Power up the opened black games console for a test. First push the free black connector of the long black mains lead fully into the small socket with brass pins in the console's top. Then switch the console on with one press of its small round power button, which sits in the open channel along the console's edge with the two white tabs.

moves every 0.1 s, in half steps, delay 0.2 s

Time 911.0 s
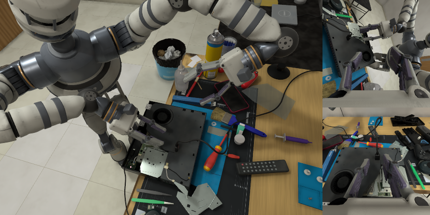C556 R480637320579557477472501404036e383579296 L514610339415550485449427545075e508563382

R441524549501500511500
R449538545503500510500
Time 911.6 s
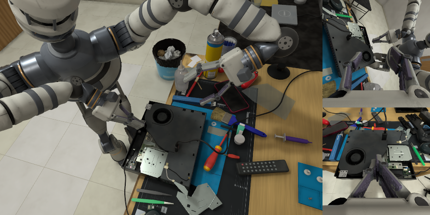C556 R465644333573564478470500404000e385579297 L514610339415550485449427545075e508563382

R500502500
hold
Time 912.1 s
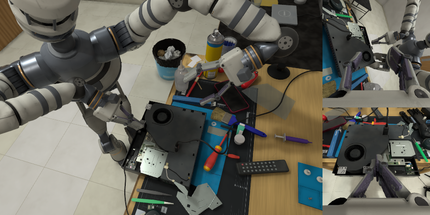C556 R465646333572565477470500405000e386579297 L514610339415550485449427545075e508563382

R502530499
R500524500
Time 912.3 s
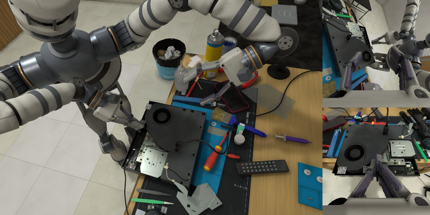C556 R465646333572565477470500405000e386580297 L514610339415550485449427545075e508563382

R500518500
R500514500
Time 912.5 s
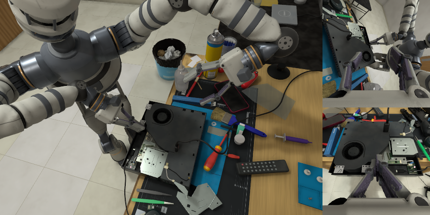C556 R465650333572565477470500405000e388583296 L514610339415550485449427545075e508563382

R500510500
hold
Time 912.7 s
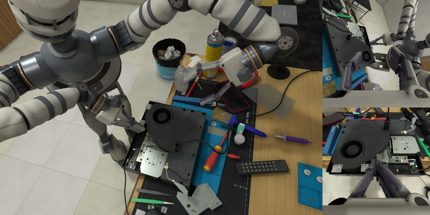C556 R465652333572565477470500405000e389585296 L514610339415550485449427545075e508563382

R500506500
R500504500
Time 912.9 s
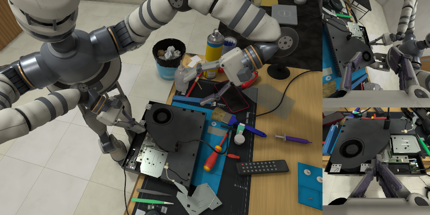C556 R465652333572565477470500405000e389585296 L514610339415550485449427545075e508563382

R500494500
R498480501e493476508
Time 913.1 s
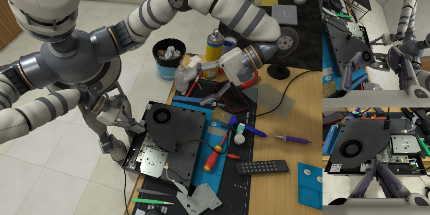C556 R465652333572565477470500405000e389585296 L514610339415550485449427545075e508563382

R500456500 L500500500
R500438500500500500540
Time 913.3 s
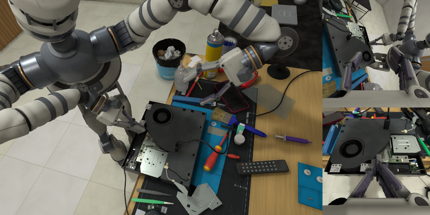C556 R465652333572566477470500405000e388583297 L514610339415550485449427545075e508563382

R500424500500500500540
R500422500500500500540
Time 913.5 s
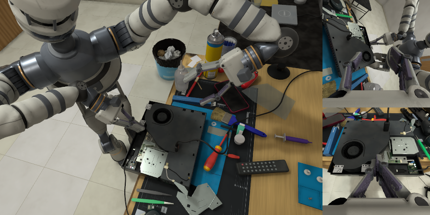C556 R465647333572565477470500405000e386578298 L514610339415550485449427545075e508563382

R503428501500500500540
R502442499500500500540
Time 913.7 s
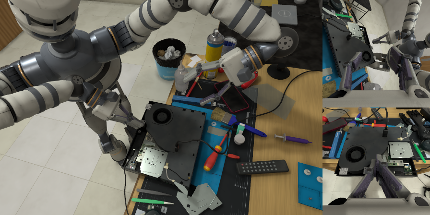C556 R465639333572565477470500405000e382573300 L514610339415550485449427545075e508563381

R500462500500498500540
R500476500500500500539
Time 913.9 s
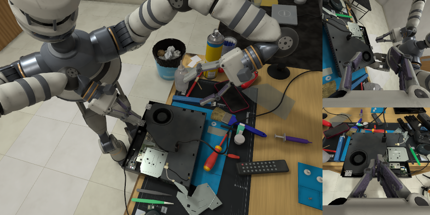C556 R465632333572566477470500405023e379569301 L514610339415550485449427545075e508563381

hold
hold
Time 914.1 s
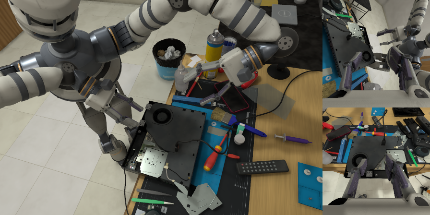C556 R465629333572566478470500405054e378567302 L514610339415550485449427545075e508563381

hold
hold
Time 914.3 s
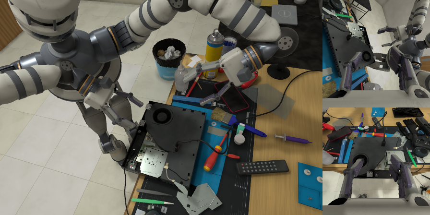C556 R465628333572566477470500405075e378567302 L514610339415550485449427545075e508563382

hold
hold
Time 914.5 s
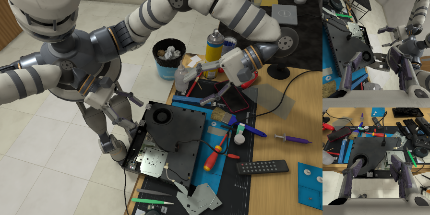C556 R465628333572566477470500405075e378567302 L514610339415550485449427545075e508563382

hold
hold
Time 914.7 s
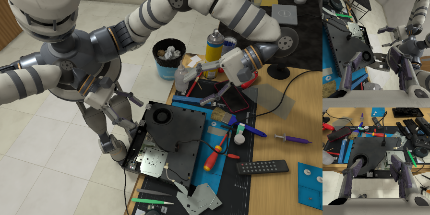C556 R465628333572566477470500405075e378567302 L514610339415550485449427545075e508563382

hold
hold
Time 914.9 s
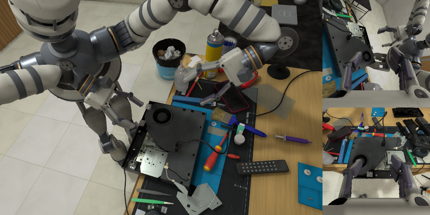C556 R465628333572566477470500405075e378567302 L514610339415550485449427545075e508563382

hold
hold
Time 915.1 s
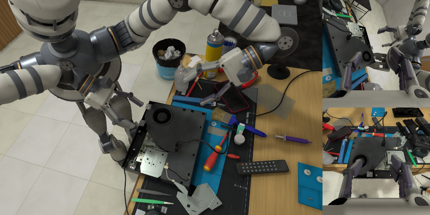C556 R465628333572566477470500405075e378567302 L514610339415550485449427545075e508563382

hold
hold
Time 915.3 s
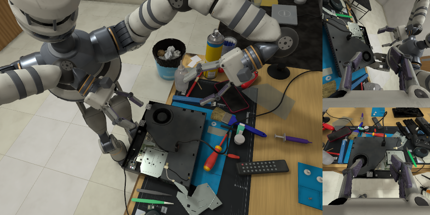C556 R465628333572566477470500405075e378567302 L514610339415550485449427545075e508563382

hold
hold
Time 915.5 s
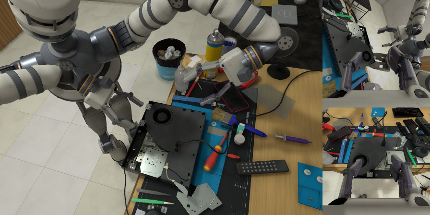C556 R465628333572566477470500405075e378567302 L514610339415550485449427545075e508563382

hold
hold
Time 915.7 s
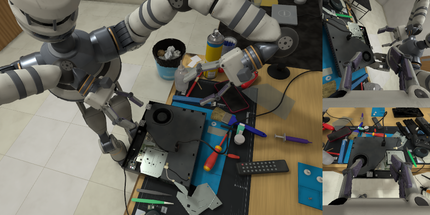C556 R465628333572566477470500405075e378567302 L514610339415550485449427545075e508563382

hold
hold
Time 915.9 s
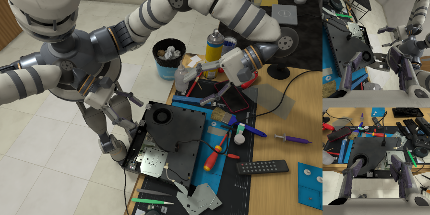C556 R465628333572566477470500405075e378567302 L514610339415550485449427545075e508563382

hold
hold
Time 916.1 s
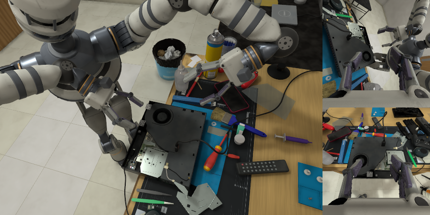C556 R465628333572566477470500405075e378567302 L514610339415550485449427545075e508563382

hold
hold
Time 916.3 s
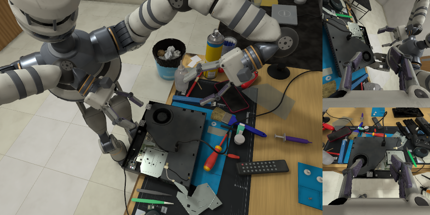C556 R465628333572566477470500405075e378567302 L514610339415550485449427545075e508563382

hold
hold
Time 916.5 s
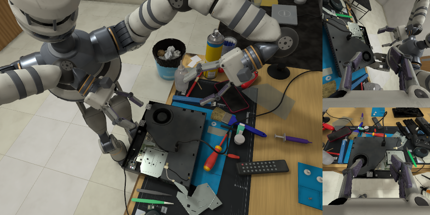C556 R465628333572566477470500405075e378567302 L514610339415550485449427545075e508563382

hold
hold
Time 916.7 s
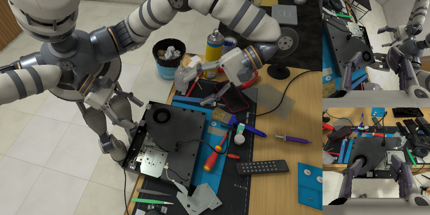C556 R465628333572566477470500405075e378567302 L514610339415550485449427545075e508563382

hold
hold
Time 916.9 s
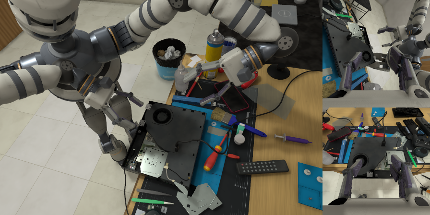C556 R465628333572566477470500405075e378567302 L514610339415550485449427545075e508563382

hold
hold
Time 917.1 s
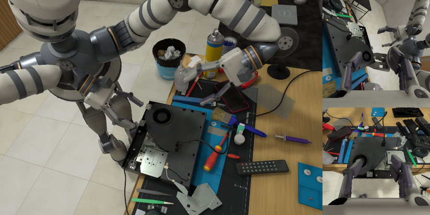C556 R465628333572566477470500405075e378567302 L514610339415550485449427545075e508563382

hold
hold
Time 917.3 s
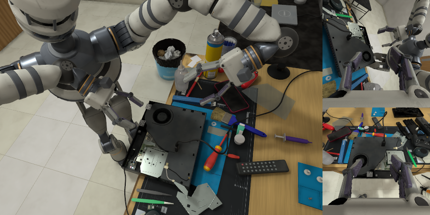C556 R465628333572566477470500405075e378567302 L514610339415550485449427545075e508563382

hold
hold
